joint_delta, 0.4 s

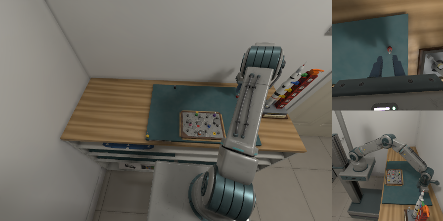R joints 13 58 -16 68 16 57 -32, 660 -236 88, -1 1 -100, 1 -100 -1, 24. Torso joints 535. Base. Camera -4 157 755, 57 6 -82, 10 -99 0

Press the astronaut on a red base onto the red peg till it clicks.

R508523501469505504507500 B500500500
